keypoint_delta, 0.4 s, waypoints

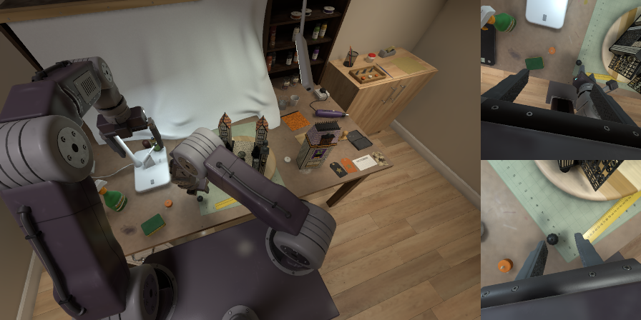R -182 818 388, 6 97 23, 99 -2 -15, 50. L -324 501 386, 0 100 0, 95 0 32, 110. Camera 957, 0 83 56, 100 0 0

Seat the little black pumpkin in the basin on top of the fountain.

R469561492501497512500500505 L500500500
